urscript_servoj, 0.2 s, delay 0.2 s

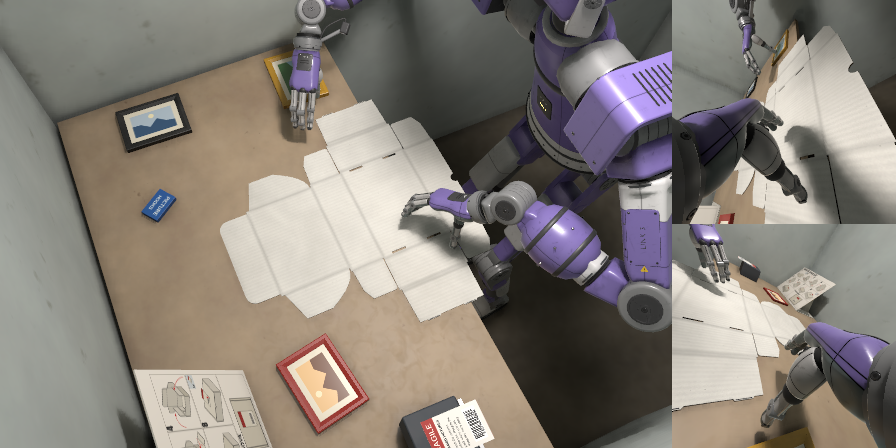R joints 32 70 -32 92 123 -46 -74, 428 -308 858, 9 25 -96, 54 80 26, 96, tips 15 -12 123, 21 106 124, 4 106 126, -13 107 122. L joints 25 53 -55 140 7 -53 2, 305 76 845, 38 8 -92, -39 92 -8, 96, tips 15 12 123, 21 -106 124, 4 -107 126, -13 -107 122. Torso joints 465. Base. Camera 741 554 2092, -18 -41 -90, -92 40 0
servoj([0.5654, 1.2281, -0.5525, 1.6050, 2.1536, -0.7943, -1.2859]) # right
rq_move(0) # right
set_thumb([0.015, -0.012, 0.123]) # right
set_index([0.021, 0.106, 0.124]) # right
set_middle([0.004, 0.106, 0.126]) # right
set_ring([-0.013, 0.107, 0.122]) # right
servoj([0.4440, 0.9185, -0.9530, 2.4449, 0.1294, -0.9265, 0.0343]) # left
rq_move(0) # left
set_thumb([0.015, 0.012, 0.123]) # left
set_index([0.021, -0.106, 0.124]) # left
set_middle([0.004, -0.107, 0.126]) # left
set_ring([-0.013, -0.107, 0.122]) # left
set_torso([0.465])
set_base([0.000, 0.000, 0.0000])

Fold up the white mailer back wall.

servoj([0.8201, 1.0022, -0.5457, 1.1579, 2.1662, -1.3474, -1.6984]) # right
servoj([0.5662, 0.9259, -1.1528, 2.4426, 0.2033, -0.8275, -0.3191]) # left
set_middle([0.004, -0.106, 0.125]) # left
